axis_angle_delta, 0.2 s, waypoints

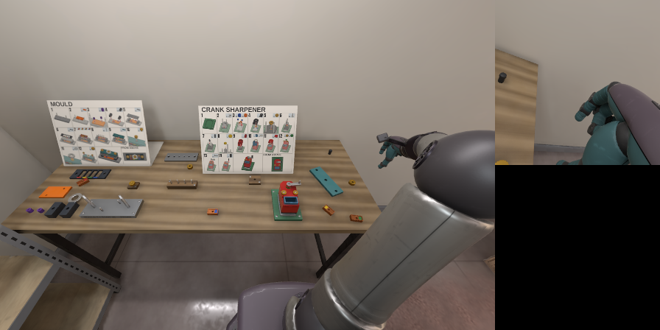R 547 -364 937, 22 -3 -98, 90 -39 21, 38, tips 15 7 124, 15 78 125, 6 44 74, -10 40 66, -21 39 60. Base. Head 0 45. Camera 23 152 1417, 71 0 -71, 0 -100 0

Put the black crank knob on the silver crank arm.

position: 6.5 2.8 -2.0; rotation: 0.13 0.87 -0.48 4.1; gripper: 2.4; thumb: 0.0 1.1 0.0; index: 0.0 -0.8 0.0; middle: 0.0 0.0 0.0; ring: 0.0 0.0 -0.1; little: 0.0 0.0 0.0
base: 0.0 0.0 0.0
